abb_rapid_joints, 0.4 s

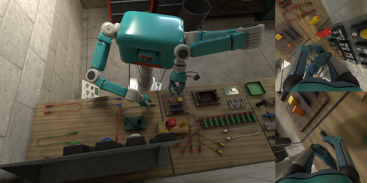R joints 64 22 -58 92 -94 70 -35, 396 72 914, -18 57 -80, 23 -77 -60, 0, tips 0 22 80, 15 0 123, 0 -8 98, -15 0 123. L joints 137 67 -101 130 -89 75 113, 418 187 1177, 61 10 -79, 70 39 59, 0, tips 0 -22 80, 16 0 123, 0 8 98, -15 0 123. Torso joints 443. Base. Camera 755 34 1860, -41 -6 -91, -17 98 1
T_ROB_R: MoveAbsJ [63.8,21.8,-57.9,91.7,-94.4,69.9,-34.6], vmax, fine, tool0;
T_ROB_R: g_MoveTo 0.0;
T_ROB_R: Set_thumb [0.0,22.3,79.9];
T_ROB_R: Set_index [15.2,0.0,122.8];
T_ROB_R: Set_middle [0.0,-7.6,97.7];
T_ROB_R: Set_ring [-14.8,0.0,123.0];
T_ROB_L: MoveAbsJ [136.5,66.9,-100.9,129.5,-88.5,75.5,113.3], vmax, fine, tool0;
T_ROB_L: g_MoveTo 0.0;
T_ROB_L: Set_thumb [0.0,-21.9,79.7];
T_ROB_L: Set_index [15.6,0.0,122.7];
T_ROB_L: Set_middle [0.0,7.9,97.7];
T_ROB_L: Set_ring [-14.9,0.0,123.3];
Set_torso [443.2];
Set_base [0.0,0.0,0.0];

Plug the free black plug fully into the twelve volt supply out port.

T_ROB_R: MoveAbsJ [62.9,20.2,-59.3,89.0,-95.7,68.3,-36.4], vmax, fine, tool0;
T_ROB_R: Set_thumb [0.0,23.6,85.4];
T_ROB_R: Set_index [15.3,0.0,122.4];
T_ROB_R: Set_middle [0.0,-17.3,87.3];
T_ROB_R: Set_ring [-14.7,0.0,123.0];
T_ROB_L: Set_thumb [0.0,-23.4,85.1];
T_ROB_L: Set_index [14.9,0.0,122.2];
T_ROB_L: Set_middle [0.0,16.4,87.2];
T_ROB_L: Set_ring [-14.7,0.0,123.2];
Set_base [-0.1,0.0,0.0];
